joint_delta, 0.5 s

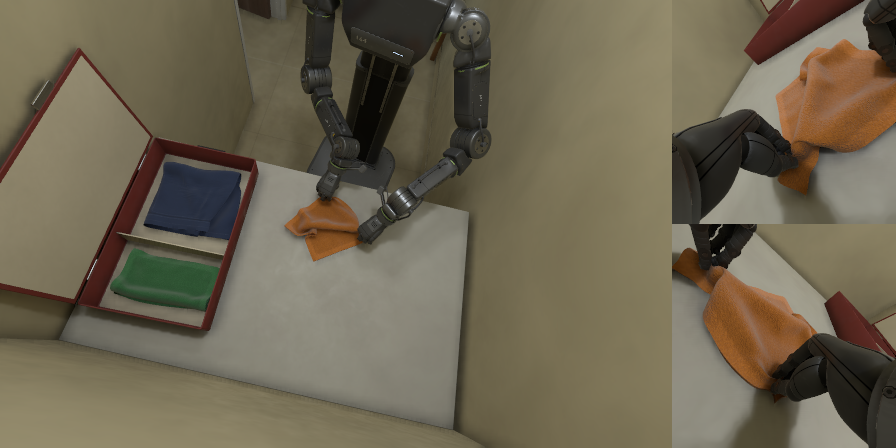R joints 12 -1 -43 87 -23 -71 54, 473 14 15, 4 0 -100, 99 -12 4, 0, tips 12 30 105, 18 43 106, 3 43 106, -11 38 102, -23 40 92. L joints 29 34 -44 82 45 -47 -2, 556 176 34, 1 -1 -100, -85 52 -1, 0, tips 14 -31 105, 18 -44 106, 3 -43 105, -11 -38 102, -23 -40 91. Torso joints 801. Base. Camera 972 133 1097, -36 -5 -93, -39 92 10

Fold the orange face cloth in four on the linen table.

R498515498547474490496499t506539477i497478488m502487493r500500500l500500500 L464518526554454527552499t504462478i497524488m501511494 B500500500
